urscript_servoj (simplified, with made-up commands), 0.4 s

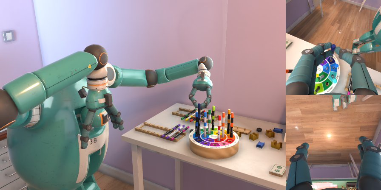R joints 107 77 -60 128 122 -99 0, 303 -189 334, 0 0 -100, 18 98 -1, 126, tips 0 -75 146, 12 74 147, -12 74 147. L joints 25 71 8 82 120 -98 21, 421 399 226, 12 -78 -61, -98 -18 4, 5, tips 0 11 145, 12 -12 147, -12 -9 146. Torso joints 478. Base. Camera 829 -924 764, -44 84 -33, 89 45 -5
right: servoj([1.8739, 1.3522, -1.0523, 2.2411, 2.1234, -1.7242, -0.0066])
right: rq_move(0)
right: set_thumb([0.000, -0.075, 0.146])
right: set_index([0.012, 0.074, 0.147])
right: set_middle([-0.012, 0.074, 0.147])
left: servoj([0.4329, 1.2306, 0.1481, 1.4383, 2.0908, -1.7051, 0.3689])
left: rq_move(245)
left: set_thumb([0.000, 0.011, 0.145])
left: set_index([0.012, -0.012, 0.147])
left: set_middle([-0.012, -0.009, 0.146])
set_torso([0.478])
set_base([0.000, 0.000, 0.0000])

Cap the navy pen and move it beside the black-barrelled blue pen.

left: servoj([0.4252, 1.2194, 0.1413, 1.4274, 2.0826, -1.7055, 0.3539])
left: rq_move(255)
left: set_thumb([0.000, 0.007, 0.144])
left: set_index([0.012, -0.008, 0.145])
left: set_middle([-0.012, -0.007, 0.145])
set_base([0.000, 0.000, -0.0001])
